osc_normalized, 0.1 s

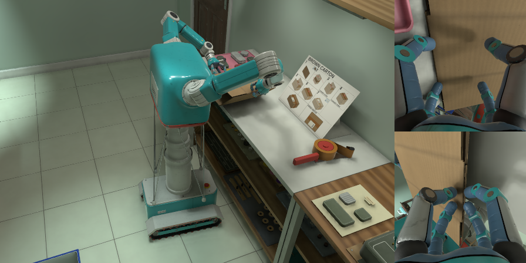R 415 -78 143, -11 68 -73, -60 -63 -49, 19, tips 0 -16 124, 17 0 123, 0 16 123, -16 0 123. L 338 296 40, 15 -84 -52, 76 -24 60, 87, tips 0 50 123, 50 0 122, 0 -51 123, -50 0 123. Base. Camera -345 -1536 1112, 23 76 -61, 96 -27 2

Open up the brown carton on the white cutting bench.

[-0.014, 0.080, 0.058, 0.000, 0.000, 0.000, 0.74, 0.000, 0.000, 0.000, 0.000, 0.000, 0.000, 0.000, 0.000, 0.000, 0.000, 0.000, 0.000, -0.006, 0.002, 0.005, -0.001, 0.007, -0.001, -0.39, 0.000, 0.000, 0.000, 0.000, 0.000, 0.000, 0.000, 0.000, 0.000, 0.000, 0.000, 0.000, 0.000, 0.000, 0.000]
